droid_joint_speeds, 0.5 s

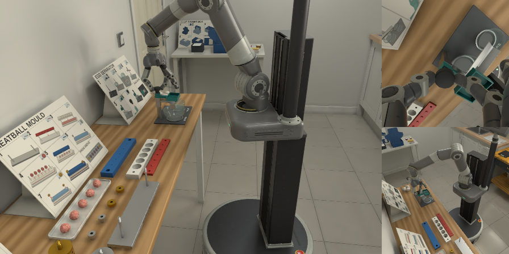R joints -16 21 -55 106 -1 73 93, 489 -240 1044, 0 0 -100, -93 -36 0, 29, tips 0 -28 176, 30 99 175, 0 24 177, -30 94 176. Torso joints 733. Base. Camera 331 1247 1556, 0 -89 -45, -100 2 -5

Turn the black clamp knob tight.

[-0.25, 0.17, -0.37, 0.01, 0.20, 0.09, 1.24, 0.91, 0.000, 0.000, 0.000, 0.000, 0.000, 0.000, 0.000, 0.000, 0.000, 0.000, 0.000, 0.000, 0.000, 0.000, 0.000, 0.000]
